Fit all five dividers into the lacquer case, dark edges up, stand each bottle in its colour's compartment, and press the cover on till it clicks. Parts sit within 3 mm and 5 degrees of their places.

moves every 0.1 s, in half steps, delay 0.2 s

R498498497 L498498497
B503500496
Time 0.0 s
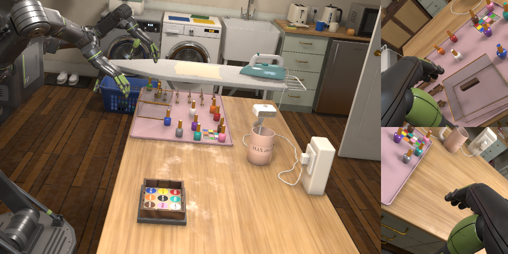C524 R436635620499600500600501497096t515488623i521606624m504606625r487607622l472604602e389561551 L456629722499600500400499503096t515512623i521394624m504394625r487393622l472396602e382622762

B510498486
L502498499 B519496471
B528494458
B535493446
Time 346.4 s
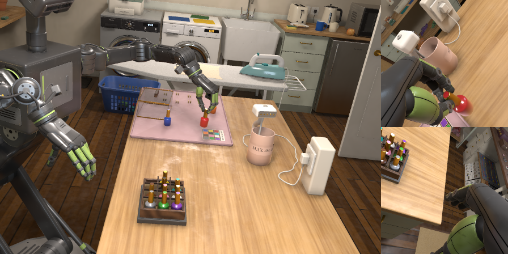C524 R434638485500600500597500476096t515488623i521606624m504606625r487607622l472604602e341608463 L527648628506600498407506537004t515462623i525440626m506447623r490457556l478459551e458615699

L470498398t502496499i498507498m500497502
L471498400498504501500e550498437
L470496398498506501500i498509497m500497501e548492431
L470496398500506500500t502496499i498508498
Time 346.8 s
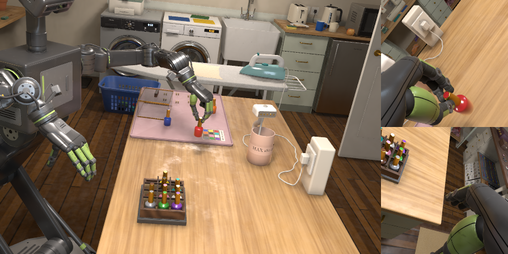C524 R434638485500600500597500476096t515488623i521606624m504606625r487607622l472604602e341608463 L521649601505600497409506540005t516463624i524439626m506446624r490457556l478459551e469615686

L470498398500504500500i498507498
L470498398500504500500t502496499r500500501l500500501
L470498398500506500500
L470498398500506500500
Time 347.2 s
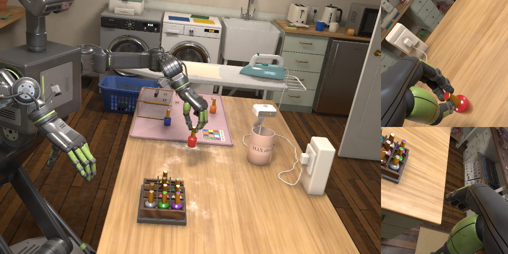C524 R434638485500600500597500476096t515488623i521606624m504606625r487607622l472604602e341608463 L515649581505600498410506543007t516464624i524440626m506444624r490457556l478459551e479615668

L471498400499504498500e521492403
L471498400499504498500e515488405
L474498408500504500500
L476500418500504500500t502493498i499507498m500501500
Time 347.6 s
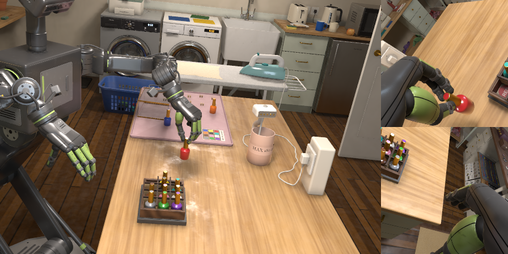C524 R434639484500600500597500476096t515488623i521606624m504606625r487607622l472604602e341608463 L509649558505600498412506546007t516464624i523440626m506444625r490457557l478459552e484614647

L482500443497504499500t502492498i499508498m500502500r500500499l501500499
L488502467i499508497
L494500487i499508497m500502499
Lt501493498i499507498m500501500
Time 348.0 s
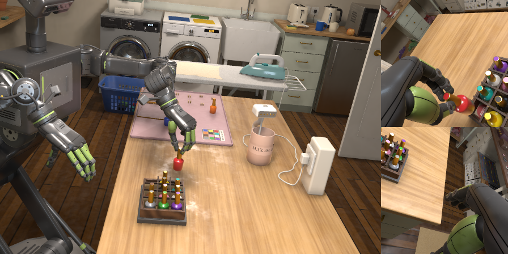C524 R434639484500600500597500476096t515488623i521606624m504606625r487607622l472604602e341608463 L505649544505600497413506549007t516464624i524441626m506445625r490457557l478459551e484614634

Lt501494498i499505498m500499500
Lr500500501l500500501
L499498503t501495499i499505499r500500502l500501502
Li499505499r500501502
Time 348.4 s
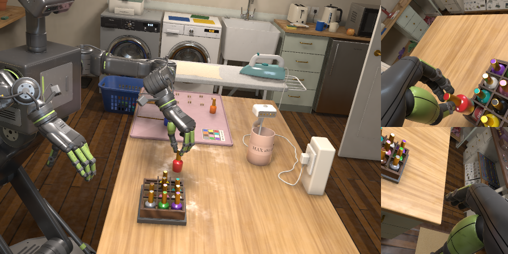C524 R434638485500600500597500476096t515488623i521606624m504606625r487607622l472604602e341608463 L505649543505600497413506549007t515464624i524441625m506444625r490458557l478459552e484614633

L500498504t502492498i499507498m500502499
L500498507t502493498i499506498l500499500
L500498507t502495498i499505498m500501500r500499499
Lt501496499m500499501r499500500l501500500
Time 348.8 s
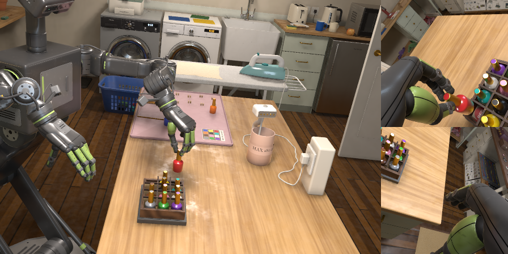C524 R434639484500600500597500476096t515488623i521606624m504606625r487607622l472604602e341608463 L505650544505600497413506549007t515464625i524441626m506445624r490458558l478459553e484614634

Li499504499r500500501l501501501
Lt501494499i499505499r500501502
L498504501m500501499r500500501
L499514503502500499500t501495498i499504498m500500499
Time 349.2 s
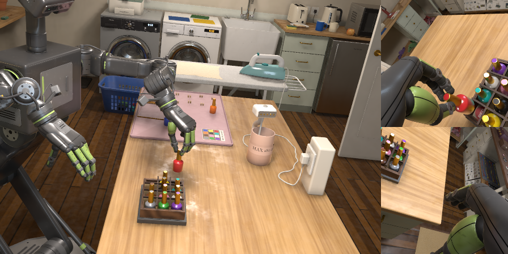C524 R434639484500600500597500476096t515488623i521606624m504606625r487607622l472604602e341608463 L505650544505600497413506549007t515465625i524441626m506444625r490459559l479460554e484614634

L499528503t501497499r500500501l500500501
L499542503501500497500i499503499m500499501
L499548506t502496499i499504499m500500501r500501502l500500502
L499542506t502491497i498506498m500502499r500500501l500500501
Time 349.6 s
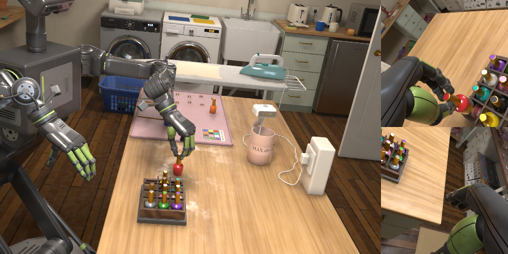C524 R434639484500600500597500476096t515488623i521606624m504606625r487607622l472604602e341608463 L505658544506600498413507549008t515465624i524441626m506444625r490459560l478460555e484618634

L499538503i498507498m500504498r500499498l500499498e498516501
L499540503t502492498r500500497e498514501
L499538503t502492498m500502499r500500497
L499534503m500501500r500499498l500499498
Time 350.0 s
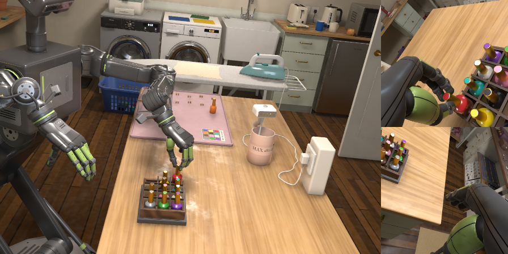C524 R434638484500600500597500476096t515488623i521606624m504606625r487607622l472604602e341607463 L505667544507600498413507549006t515464624i524441626m506445624r490459559l478459553e483622635

L499522503t501494498i499505498m500500501
Lr500499500l501500500
Lt501495499r500500501l501501501
L499502503r500501502l501501502
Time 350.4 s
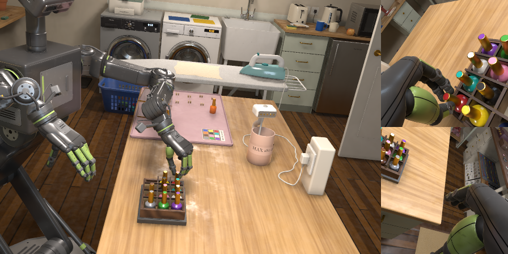C524 R434638485500600500597500476096t515488623i521606624m504606625r487607622l472604602e341608463 L505671544507600498413507549007t515464624i524441626m506445625r490457558l478458552e483625635

Lm500500499
Lt501497499i500503499
Lt500499500i500501500m500500501r500499499l500500499
Lt500502500i500498500m500498501
Lt500504500i500496500m500496501
Lt500506500i500494500m500491500r500501501l500500501
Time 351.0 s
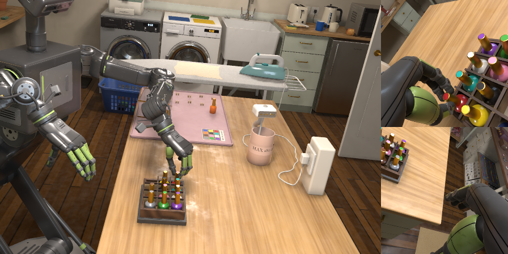C524 R434638485500600500597500476096t515488623i521606624m504606625r487607622l472604602e341607463 L506671544507600498413507549008t515465625i524440626m506444626r490458559l479459553e483625635

Li500495500r500500502l500501504
Lt500503500i500498500r499500502
Li500501500r499500502l500500503
L499490503r500500502l500500502
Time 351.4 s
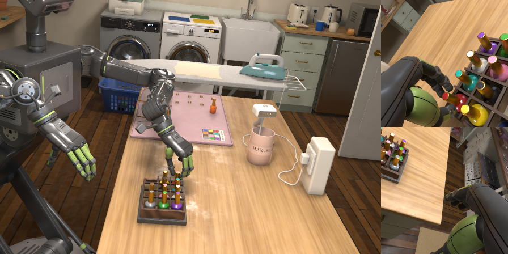C524 R434638485500600500597500476096t515488623i521606624m504606625r487607622l472604602e341608463 L505672544507600498413507549021t515471625i524434626m506435626r490458560l478460556e483625635

L499478503r500500502
L500468512r500500502l500500502
L504462528500496500500r500500502
L510466553500494500500t500502500i500497500m500498500l501500501
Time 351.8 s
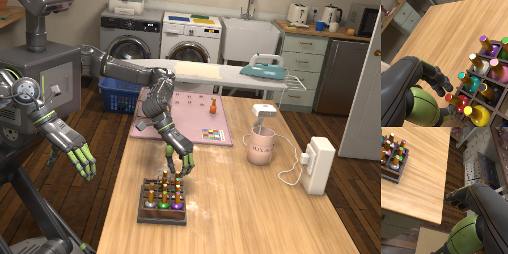C524 R434639484500600500597500476096t515488623i521606624m504606625r487607622l472604602e341608463 L506668545507600498413507549021t515471625i524436626m506435626r490458563l478460558e483623636

L517476582500490500500r500501501
L520488601500488500500r500501501e495490589
L522494607500488500500l500501501e489490590
L521494606500488500500r500501501e483496587
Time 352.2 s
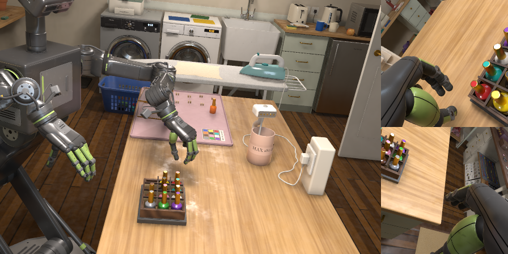C524 R434639485500600500597500476096t515488623i521606624m504606625r487607622l472604602e341608463 L510662564507600498409507541025t515473625i524433626m506433626r490459564l479460559e483621650

L520496604501488502500r500501501e478496583
L522498605501488502500e472496585
L522498605500488500500r500500501e466496584
L521498606500488500500e460492585
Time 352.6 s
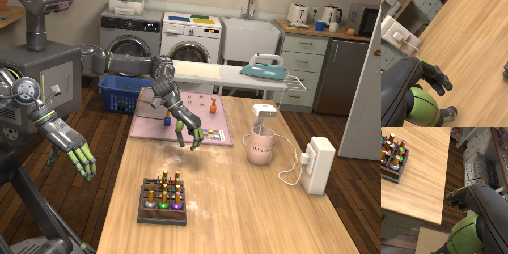C524 R434639485500600500597500476096t515488623i521606624m504606625r487607622l472604602e341607463 L514662584507600499406507534025t515473624i524433626m506433626r490460565l478461560e478620670

L521498606500486500500
L522496605500486500500
L522498605500488500500
L522498605500488500500
